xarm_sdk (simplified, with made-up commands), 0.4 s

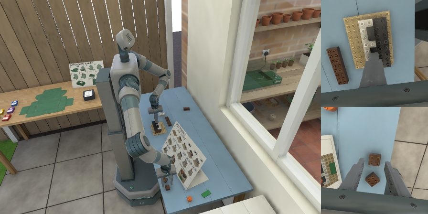R 260 -542 57, 0 0 -100, -99 -15 0, 50. L 225 108 76, 0 0 -100, -98 -17 0, 0. Base. Camera 238 -1368 1358, 2 80 -60, 99 -7 -7
right.set_servo_cartesian([260.3, -542.2, 57.0, -179.9, 0.0, -81.5])
right.set_gripper_position(331)
left.set_servo_cartesian([224.9, 108.1, 75.8, -180.0, -0.1, -80.0])
left.set_gripper_position(0)
base.move(0.0, 0.0, 0.0)

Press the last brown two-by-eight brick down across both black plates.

right.set_servo_cartesian([260.6, -542.2, 57.6, -179.9, 0.0, -81.5])
left.set_servo_cartesian([280.6, 135.7, 93.4, -180.0, 0.0, -80.0])
left.set_gripper_position(333)
base.move(0.0, -0.1, 0.0)
